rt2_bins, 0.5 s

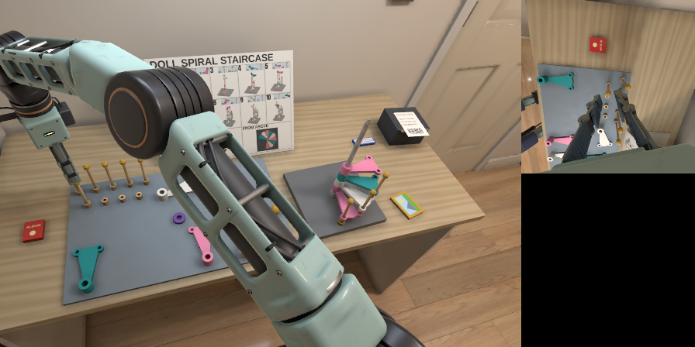R 658 250 155, -1 0 -100, 99 15 -1, 30. Base. Camera 62 152 770, 52 -37 -77, -47 -88 10

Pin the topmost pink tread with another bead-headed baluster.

0 128 128 126 128 128 128 200 128 128 128
